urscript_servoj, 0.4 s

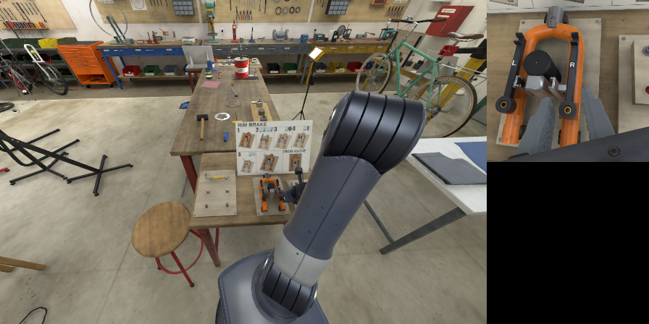R joints 48 26 128 89 28 45, 365 -185 102, 61 2 -80, 7 -100 3, 31. Torso joints 547. Camera 17 128 726, 67 -22 -71, -31 -95 0
servoj([0.8379, 0.4487, 2.2281, 1.5545, 0.4814, 0.7853])
rq_move(183)
set_torso([0.547])

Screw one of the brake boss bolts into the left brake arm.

servoj([0.8767, 0.5131, 1.9771, 0.9981, 0.6366, 0.6652])
rq_move(208)
